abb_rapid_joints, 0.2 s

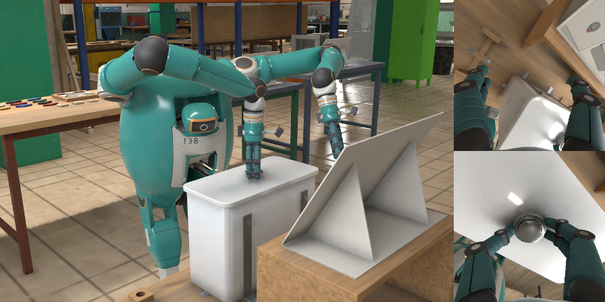R joints 117 31 -97 101 -72 67 -54, 376 38 322, 0 0 -100, 79 -61 0, 45, tips 0 -32 146, 12 31 147, -12 30 147. L joints 72 92 -62 127 -103 64 13, 448 303 347, 42 -7 -91, 63 -69 34, 126, tips 0 75 145, 12 -74 147, -12 -74 147. Torso joints 480. Base. Camera 1429 -711 774, -81 51 -29, 53 85 -2
T_ROB_R: MoveAbsJ [117.1,31.0,-97.2,101.3,-72.4,67.1,-54.4], vmax, fine, tool0;
T_ROB_R: g_MoveTo 45.3;
T_ROB_R: Set_thumb [0.0,-31.8,145.5];
T_ROB_R: Set_index [11.5,30.9,146.6];
T_ROB_R: Set_middle [-11.5,30.4,146.6];
T_ROB_L: MoveAbsJ [71.9,92.1,-62.3,127.0,-102.9,64.5,13.4], vmax, fine, tool0;
T_ROB_L: g_MoveTo 126.1;
T_ROB_L: Set_thumb [0.0,75.0,145.1];
T_ROB_L: Set_index [11.5,-74.1,146.5];
T_ROB_L: Set_middle [-11.5,-73.9,146.7];
Set_torso [479.5];
Set_base [0.0,0.0,0.0];

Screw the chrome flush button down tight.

T_ROB_R: MoveAbsJ [119.9,30.4,-100.2,101.1,-69.8,64.4,-31.2], vmax, fine, tool0;
T_ROB_R: g_MoveTo 29.5;
T_ROB_R: Set_thumb [0.0,-10.9,139.5];
T_ROB_R: Set_index [11.5,15.3,142.6];
T_ROB_R: Set_middle [-11.5,14.9,142.6];
T_ROB_L: MoveAbsJ [72.0,92.2,-62.2,127.1,-102.8,64.5,13.4], vmax, fine, tool0;
Set_base [0.0,0.1,0.0];
